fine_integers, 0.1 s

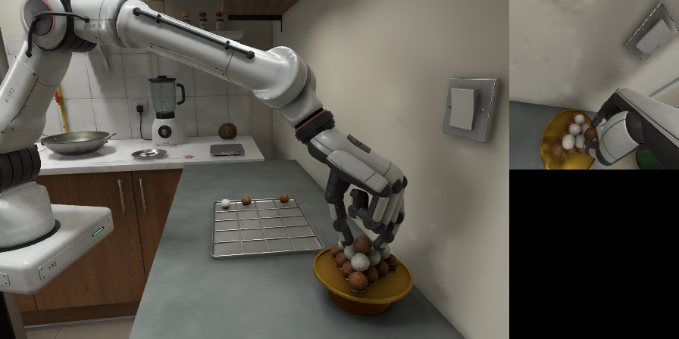R 823 -75 128, 1 0 -100, 97 -24 1, 15, tips 21 43 176, 22 94 178, 9 63 91, -14 60 81, -31 59 74. Base. Camera 727 -586 397, -16 94 -29, 99 16 -2
82268,-7465,12762,24700,19295,77,1452,2069,4286,17639,2176,9415,17759,944,6320,9150,-1384,5982,8131,-3097,5894,7412,0,0,0

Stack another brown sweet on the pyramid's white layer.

82264,-7465,12782,24703,19292,78,1664,2123,4032,17642,2173,9400,17753,944,6370,9450,-1384,5932,8331,-3025,5795,7664,-8,1,0
